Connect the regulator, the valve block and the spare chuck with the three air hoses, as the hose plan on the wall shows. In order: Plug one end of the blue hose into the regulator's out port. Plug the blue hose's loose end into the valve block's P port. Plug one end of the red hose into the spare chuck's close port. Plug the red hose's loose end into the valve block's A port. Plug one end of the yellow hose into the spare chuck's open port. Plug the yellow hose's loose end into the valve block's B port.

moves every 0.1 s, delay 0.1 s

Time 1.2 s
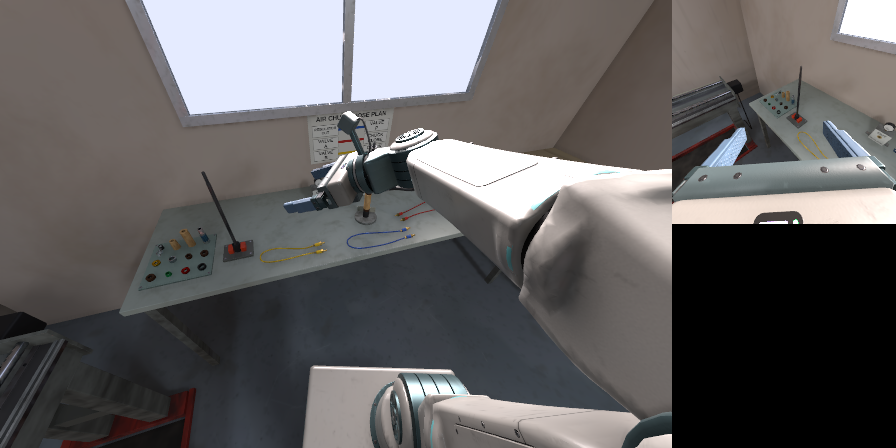C543 R478567348419546536538495592110e532524241

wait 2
R502501500502499498500
R505503501506497496500
R508504501509495493500
R511506501512494490500
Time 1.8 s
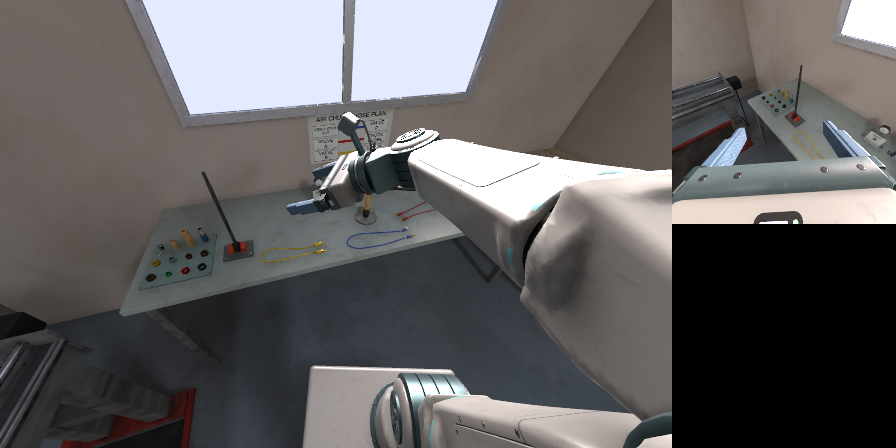C543 R480568349420547536535488593110e532524241

R515508501516492486500
R518510501519489483500
R522511502521487481500
R525511503522485479500e496501498
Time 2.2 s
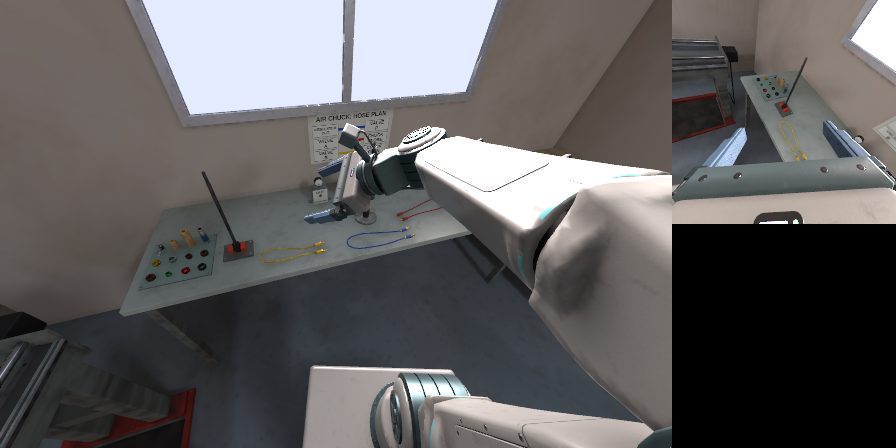C543 R486572349426555538517461590110e532524240

R527512502523483477500e495501497
R529512502524481474500e496501497
R532512501524479473500e498501496
R535512500523477472500e498501496
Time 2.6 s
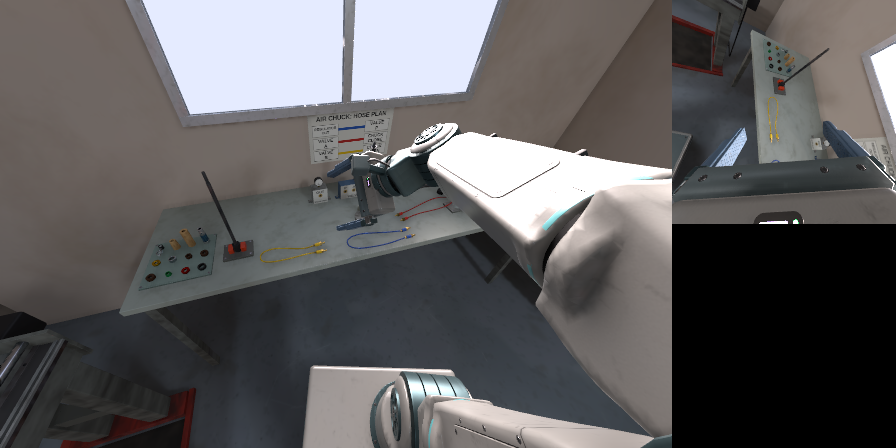C543 R498576350437566541478434572110e530524239

R536512499522476471500e497501496
R537511499520475470500e497501496
R536509498518474470500e497501497
R536508498516474471500e497501497
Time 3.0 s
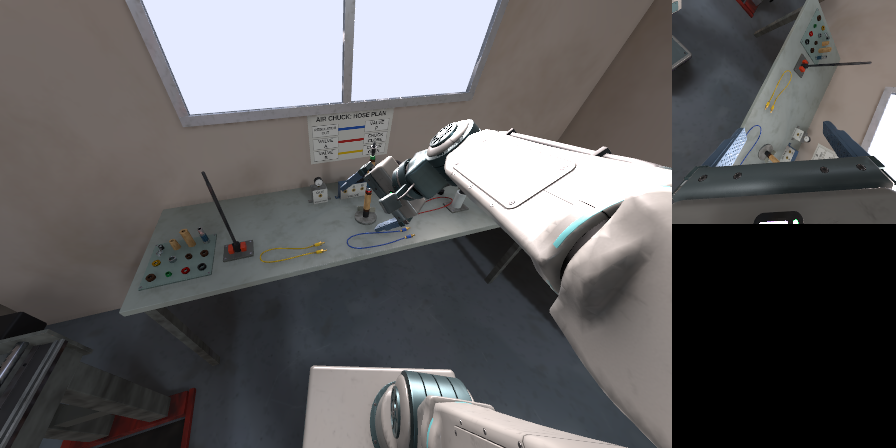C543 R512581349453577543431437536110e529525237

R535507497514475473500e497501496
R534506497512476474500e498501497
R531505496510477476500e498501497
R528504496507479478500e497501498
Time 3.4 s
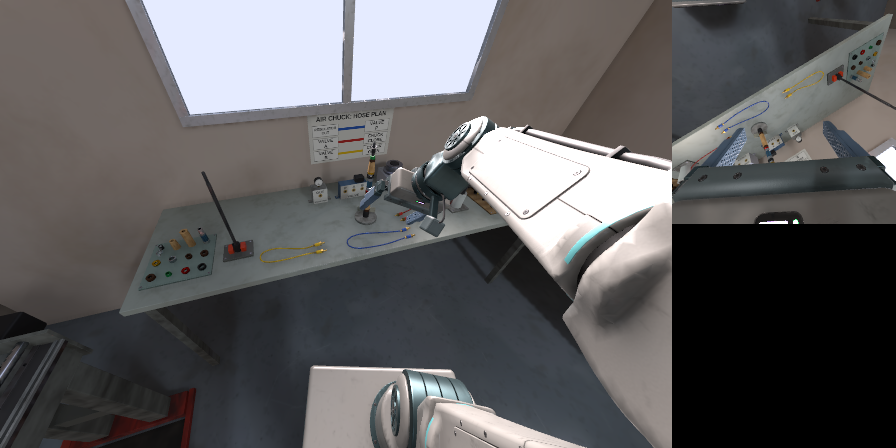C543 R527584348469584544406467496110e528525236

R525503496505482481500e497501498
R521502497504485484500e498501498
R517501497503488487500e499500498
R512500498502491491500e499500499
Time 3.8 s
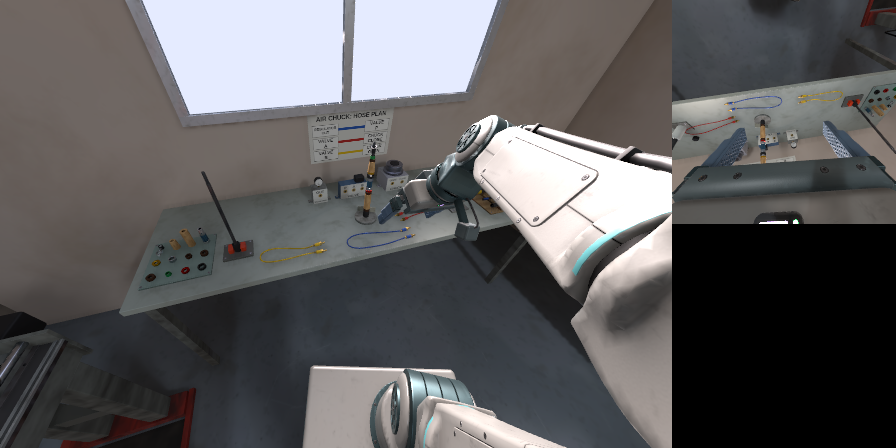C543 R536585346480587544405493471110e527526235

R507500499501495494500
hold
R501500500500499499500
R500500500
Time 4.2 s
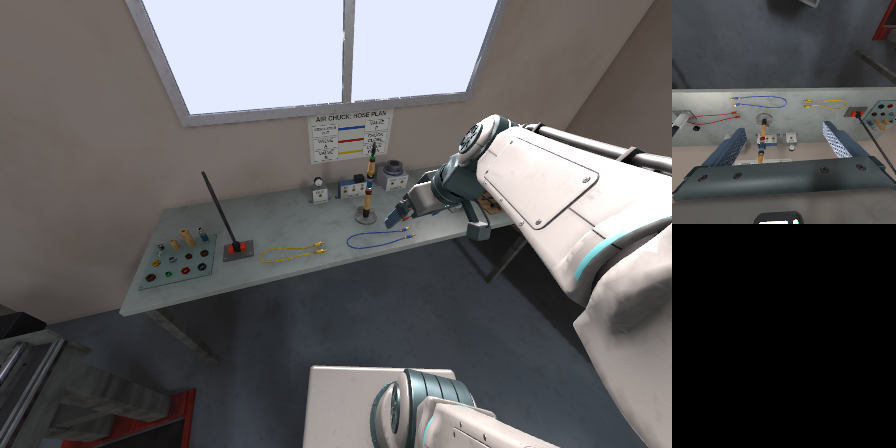C543 R539585345484588544406500465110e527526235

hold
hold
B500500496
B500500487
B500500473
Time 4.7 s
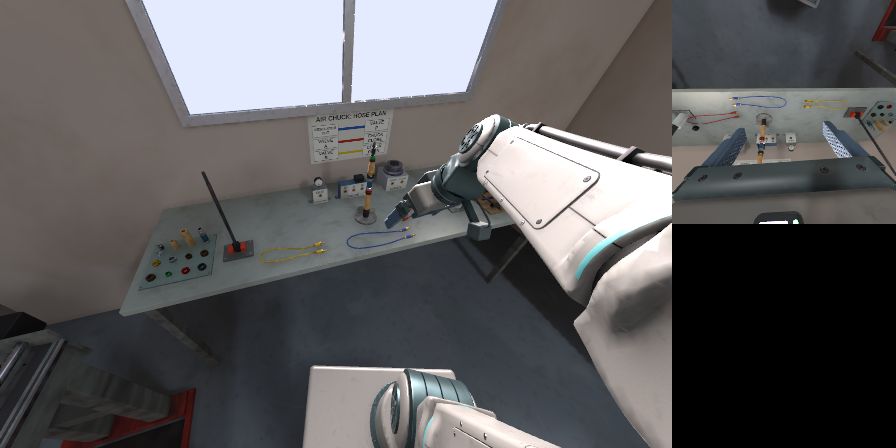C543 R539585345483588544407500464110e527526235

R501500500 B500500460
B500500448
B500500439
B500500431
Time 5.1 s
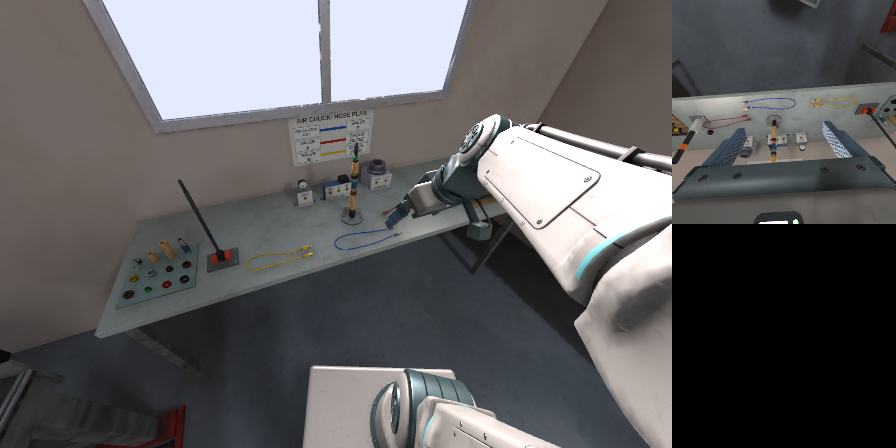C543 R539585345483588544407500464110e527526235

R501500500 B500500425
R501500500500501500500 B500500421
B500500418
B500500417
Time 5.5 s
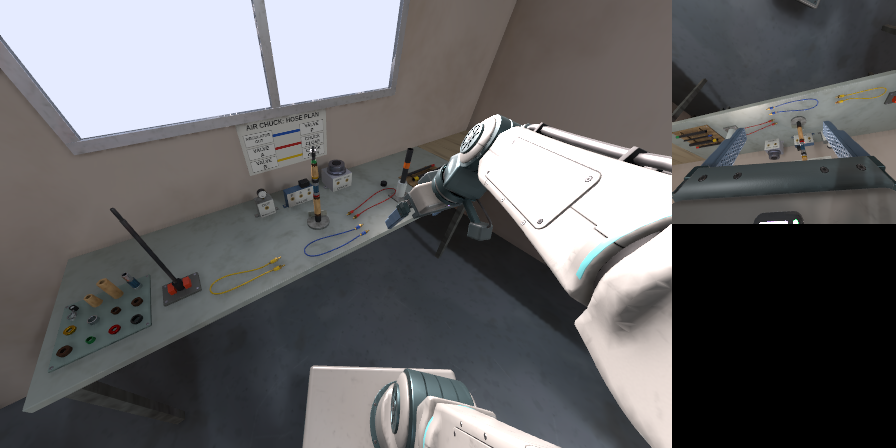C543 R539585345484588544406500465110e527526235

B500500418
B500500422
B500500429
B500500436
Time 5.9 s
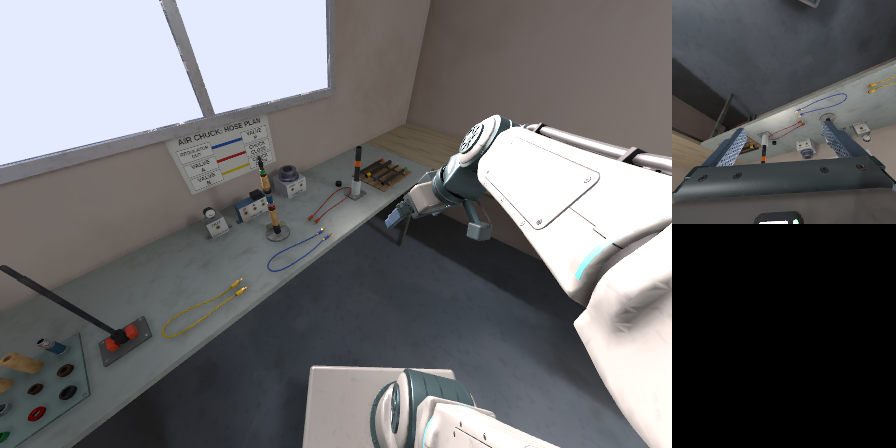C543 R539585345484588544406500465110e527526235

B500500446
B500500456
R499500500 B500500469
B500500481
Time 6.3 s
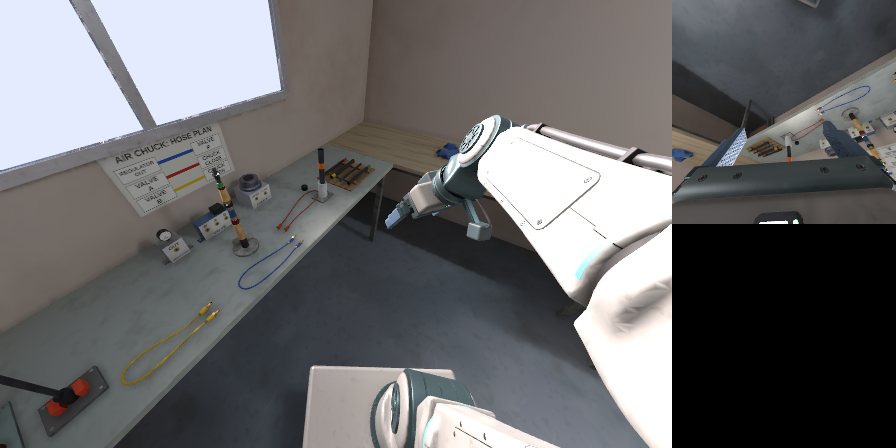C543 R539585345484588544406500465110e527526235

R499500500500499500500 B501500495
B508500508
B519500522
B531501537
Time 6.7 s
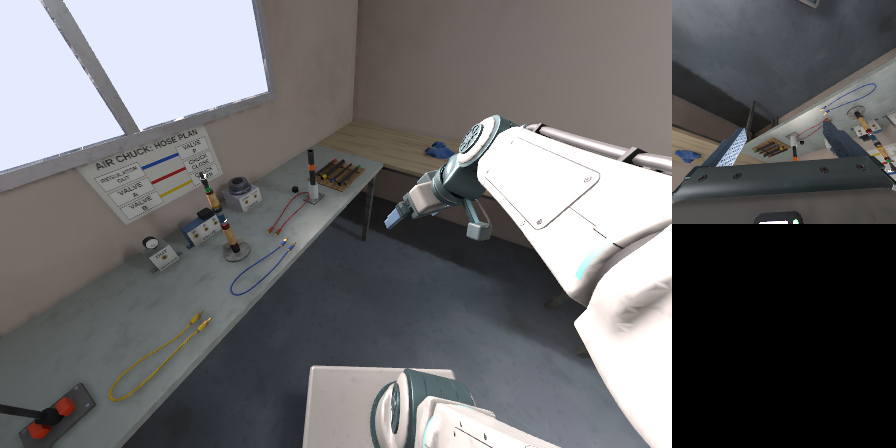C542 R539585345483588544407500464110e527526235

R499501502 B542502550
B552503560
B560504566
B565504572
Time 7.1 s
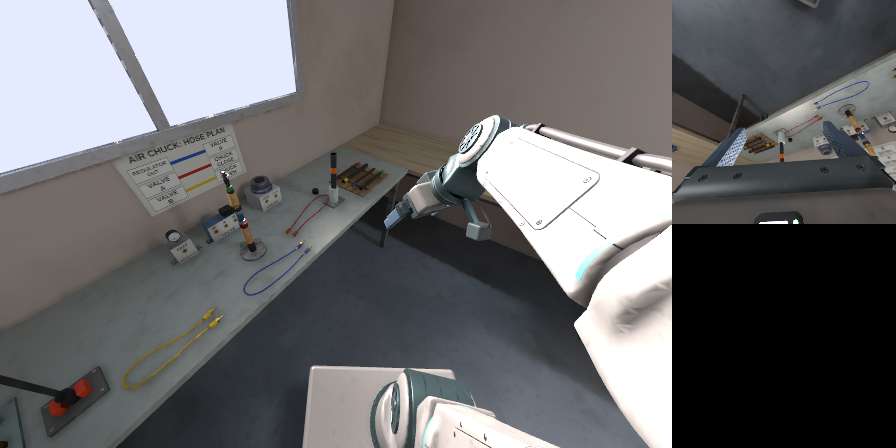C542 R539585345483588544407500464110e527526235

R499500501 B568505576
B570505577
R499500500 B569505576
B565504571
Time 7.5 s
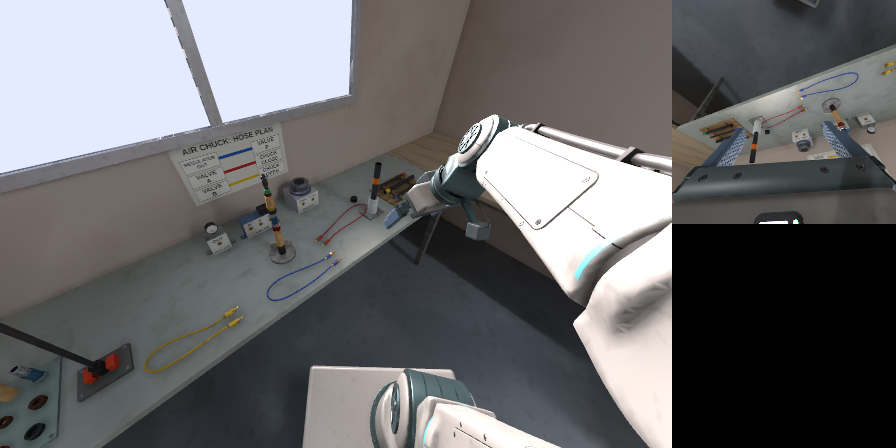C543 R538585345483588544407500464110e527526235

B559504566
B552503558
B543503548
B533502535
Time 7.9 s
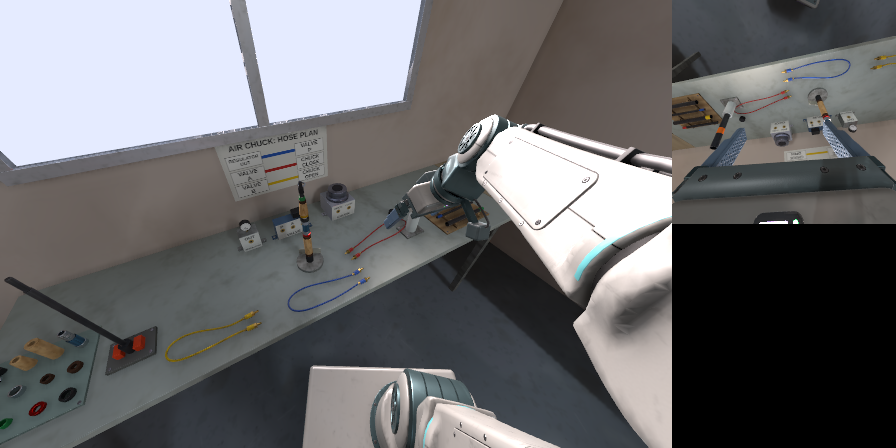C543 R538585345483588544407500464110e527526234

R501499499 B521501522
hold
hold
hold
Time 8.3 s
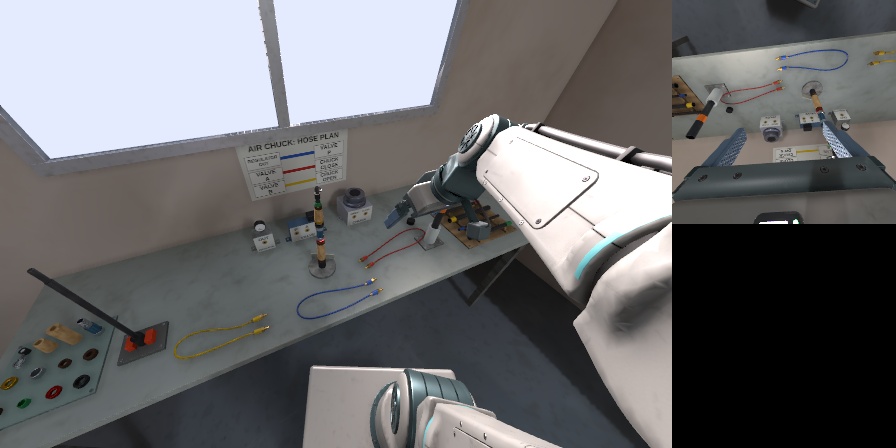C543 R539585345483588544407500464110e527526234

R500500499
hold
hold
hold
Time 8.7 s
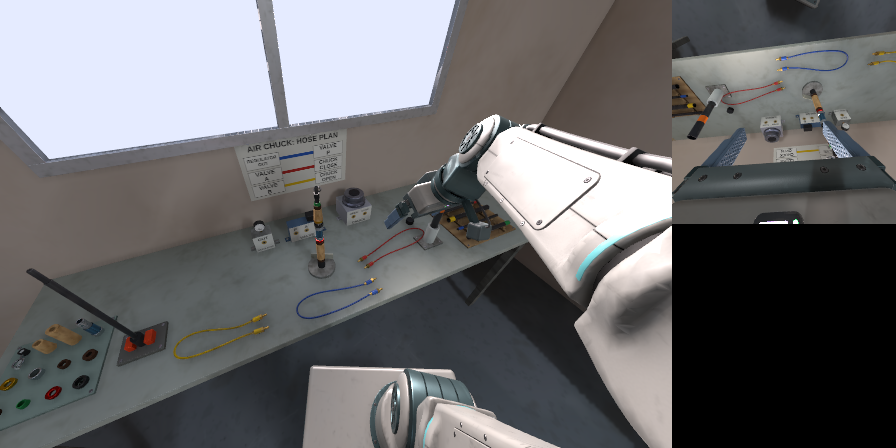C543 R539585345483588544407500464110e527526234

hold
B500500500
R500503500
R500508500e500508500
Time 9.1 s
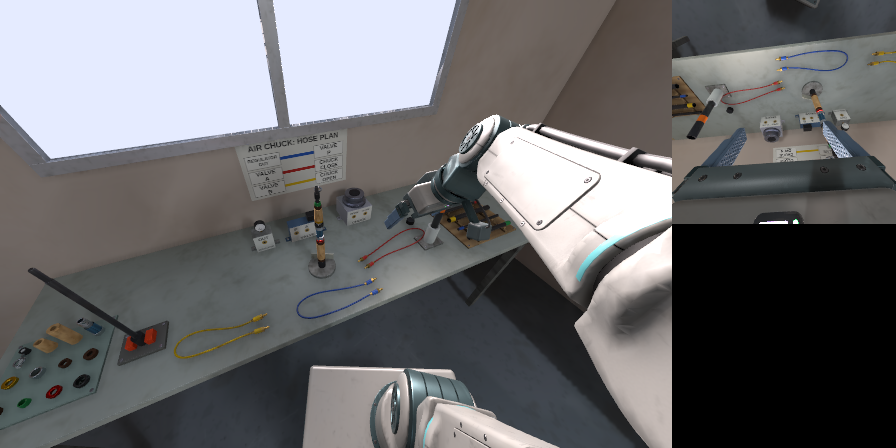C543 R539585345483588544407500464110e527526234

R500514500e500515500
R500518500e500521500
R500522500e500522500
R500528500e500523500
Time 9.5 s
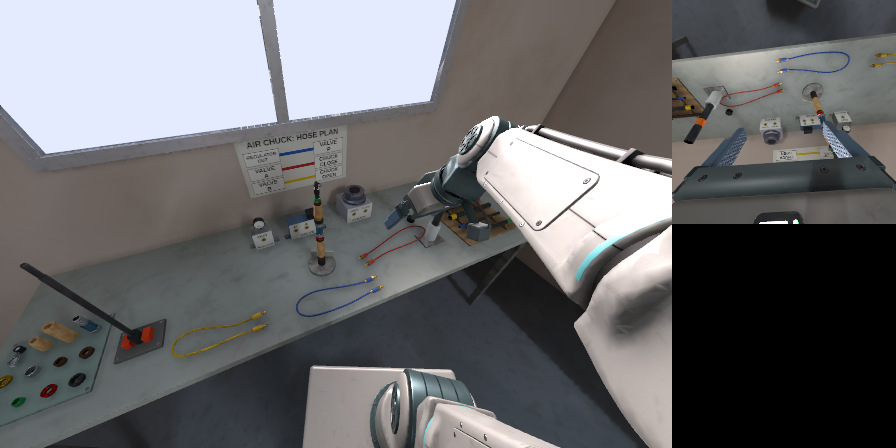C543 R539585345483588544407500464110e527526234

R500527500e500522500
R500524500e500521500
R500521500e500521500
R500520500e500522500
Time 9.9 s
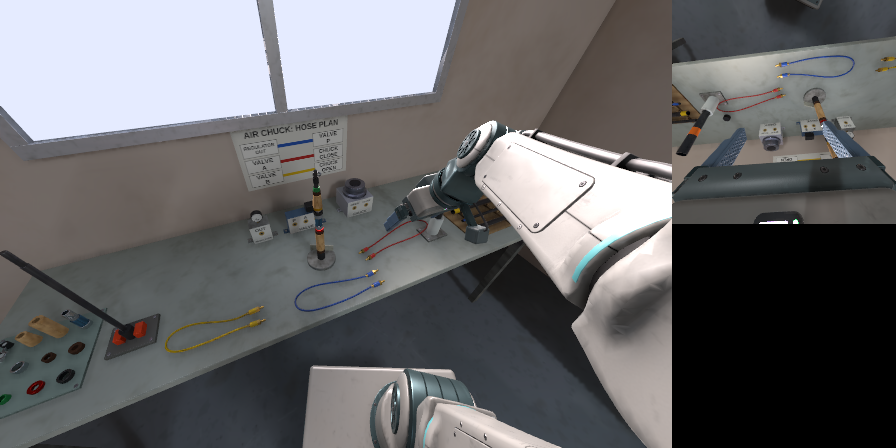C543 R539587345483588544407500464110e527526235

R500520500e500522500
R501522500e500522500
R501523500e500522500
R500522500e500522500
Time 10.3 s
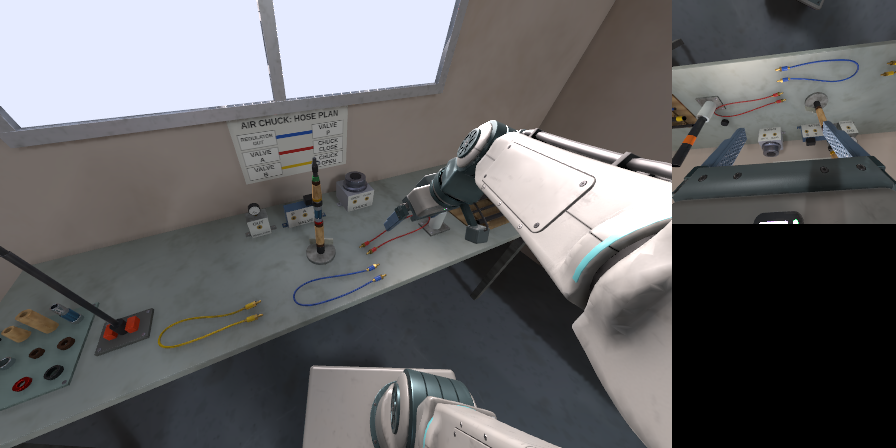C543 R539587345483588544407500464110e527526235

R500521500e500522500
R500521500e500522500
R500521500e500522500
R500522500e500522500
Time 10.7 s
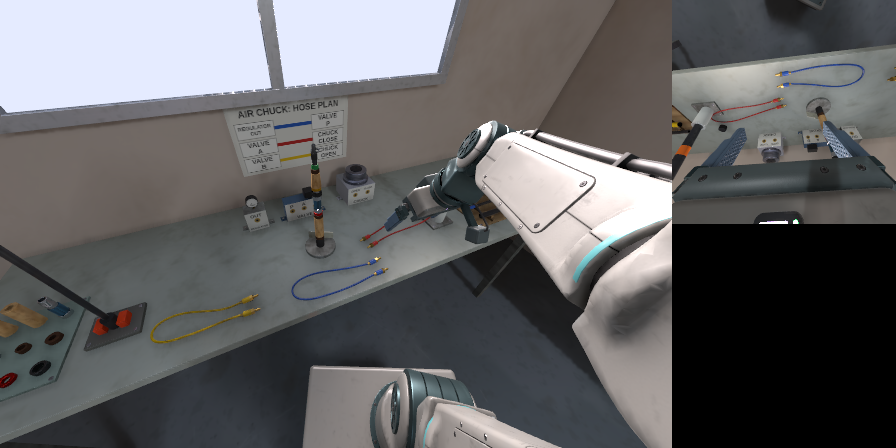C543 R539587345483588544407500464110e527526235

R500522500e500522500
R500521500e500522500
R500521500e500522500
R500521500e500522500
